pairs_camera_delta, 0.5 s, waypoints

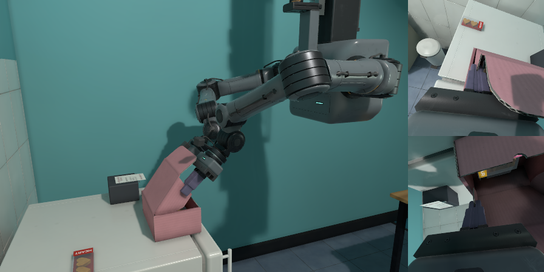R -115 129 1072, -71 70 -11, 31 17 -94, 2. L -57 162 908, -67 73 -12, -42 -24 88, 2. Camera 1355, -2 -97 -22

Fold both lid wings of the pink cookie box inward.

R: position x=+12 y=+31 z=+15 rotation rx=-4.2 ry=-6.2 rz=+16.1 grip=-2 | L: position x=+14 y=+28 z=+9 rotation rx=-8.1 ry=-0.9 rz=+15.5 grip=-2
